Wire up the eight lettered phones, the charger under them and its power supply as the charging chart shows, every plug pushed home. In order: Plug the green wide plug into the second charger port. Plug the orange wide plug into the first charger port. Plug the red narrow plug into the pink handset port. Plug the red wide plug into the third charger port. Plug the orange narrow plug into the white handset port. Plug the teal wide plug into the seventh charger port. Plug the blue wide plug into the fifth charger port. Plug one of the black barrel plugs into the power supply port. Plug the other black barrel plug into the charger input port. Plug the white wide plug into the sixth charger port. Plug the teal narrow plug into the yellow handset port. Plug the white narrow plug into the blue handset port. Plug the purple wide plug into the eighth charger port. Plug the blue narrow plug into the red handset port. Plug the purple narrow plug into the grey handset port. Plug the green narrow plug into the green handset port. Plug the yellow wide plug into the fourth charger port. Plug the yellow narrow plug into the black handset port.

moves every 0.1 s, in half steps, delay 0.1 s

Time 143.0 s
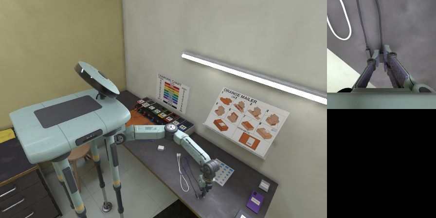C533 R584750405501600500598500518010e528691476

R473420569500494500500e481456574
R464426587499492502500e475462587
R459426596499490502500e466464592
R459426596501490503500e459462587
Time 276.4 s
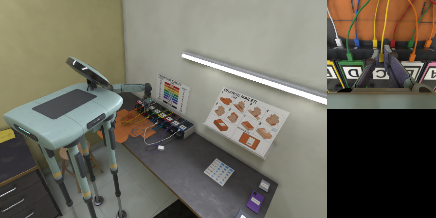C533 R477735606499600500427500569011e392674577

R497500497
hold
hold
R498500499500500500511
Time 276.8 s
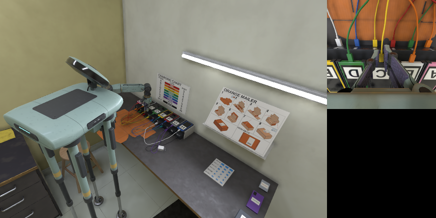C533 R477735606500600501427500569011e391674577

hold
hold
hold
R498498499
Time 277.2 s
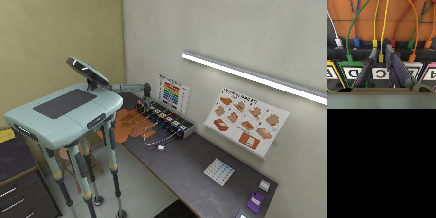C533 R476735606500600501427500569022e391674576

R494494493e495490496
R491486490e492482493
R495462492
R499438496498500499537
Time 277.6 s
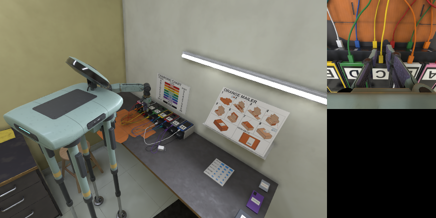C533 R475733604500600501427500569022e389671575

R505424498
R517418494e524460494
R539426487500502500500e542460496
R556444480e553470500
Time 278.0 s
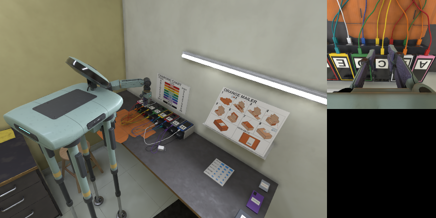C533 R478716603500600500427500569042e394663574

R554460481
R539470487
R522482491
R515488495500502500500
